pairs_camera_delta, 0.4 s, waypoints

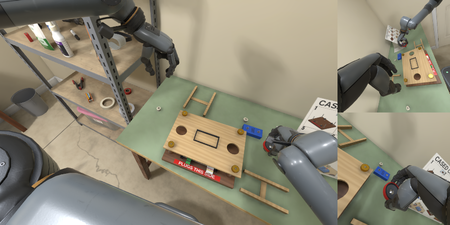R 397 126 578, 1 61 79, 48 -70 53, 51, tips 17 11 123, 26 79 125, 6 79 125, -13 42 57. L -26 -127 465, 0 60 80, -100 0 -1, 32, tips 17 -22 123, 26 -71 125, 6 -71 125, -13 -40 66. Base. Camera 1493, 0 -60 -80

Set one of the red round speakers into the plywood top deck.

R: position x=-137 y=-60 z=+13 rotation rx=-0.2 ry=-15.4 rz=-19.2 grip=-15 thumb thumb_x=+1 thumb_y=+17 thumb_z=-2 index index_x=-1 index_y=-10 index_z=-1 middle middle_x=+0 middle_y=-9 middle_z=-2 ring ring_x=+0 ring_y=-1 ring_z=+0 | L: position x=+0 y=+0 z=+0 grip=-1 thumb thumb_x=+0 thumb_y=+1 thumb_z=+0 index index_x=+0 index_y=+0 index_z=+0 middle middle_x=+0 middle_y=+0 middle_z=+0 ring ring_x=+0 ring_y=+0 ring_z=+0 | base forward=+0 left=+0 turn_left=+0.0
